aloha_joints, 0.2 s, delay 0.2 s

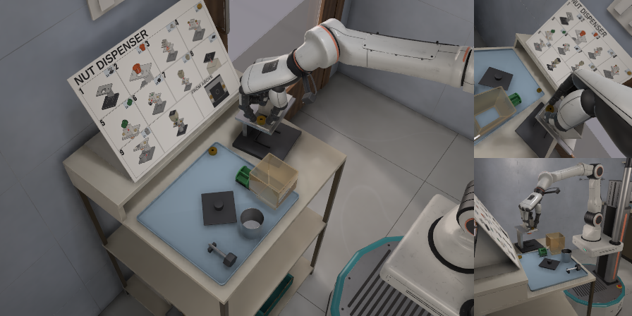R joints -11 1 101 -2 50 -34, 617 158 161, 1 -3 -100, 90 44 -1, 9, tips 22 45 177, 23 87 178, 9 63 94, -14 59 84, -31 58 76. Torso joints 325. Camera 114 838 1138, 38 -45 -81, -76 -65 0
[-0.193, 0.010, 1.767, -0.031, 0.870, -0.600, 0.07, 0.022, 0.045, 0.177, 0.023, 0.087, 0.178, 0.009, 0.063, 0.094, -0.014, 0.059, 0.084, -0.031, 0.058, 0.076, 0.325]

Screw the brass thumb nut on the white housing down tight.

[-0.193, 0.010, 1.767, -0.031, 0.870, -0.600, 0.04, 0.003, 0.049, 0.177, 0.040, 0.084, 0.178, 0.009, 0.063, 0.099, -0.014, 0.058, 0.089, -0.030, 0.057, 0.080, 0.325]
